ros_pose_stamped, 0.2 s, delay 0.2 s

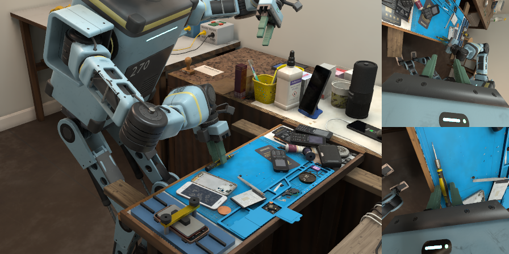R 414 -71 782, 35 -3 -94, 91 -24 34, 22. L 412 225 1089, 9 -72 -69, -14 -70 70, 41. Base. Camera 945 -1145 1535, -45 76 -47, 86 51 0
right_pose: {position: {x: 0.4143, y: -0.0715, z: 0.7820}, orientation: {x: 0.778, y: 0.604, z: 0.130, w: 0.118}}
right_gripper: {position: 0.0223}
left_pose: {position: {x: 0.4120, y: 0.2249, z: 1.0888}, orientation: {x: 0.919, y: -0.046, z: 0.068, w: 0.387}}
left_gripper: {position: 0.0405}
base: {forward: 0.0000, left: 0.0000, turn_left: 0.000}

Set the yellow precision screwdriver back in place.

right_pose: {position: {x: 0.4122, y: -0.0713, z: 0.7835}, orientation: {x: 0.778, y: 0.604, z: 0.129, w: 0.114}}
right_gripper: {position: 0.0309}
left_pose: {position: {x: 0.4120, y: 0.2250, z: 1.0887}, orientation: {x: 0.919, y: -0.046, z: 0.068, w: 0.387}}
